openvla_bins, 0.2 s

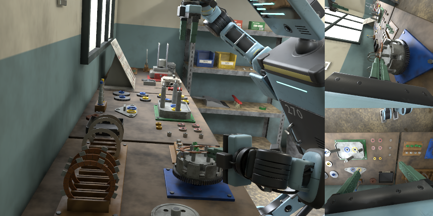R 95 -264 1418, -8 97 24, 27 25 -93, 110. L 126 112 935, -44 -5 90, 0 100 5, 2. Base. Camera 434, 8 -97 -24

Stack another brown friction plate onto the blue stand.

128 128 128 128 128 128 255 127 133 129 128 129 127 1 128 128 128
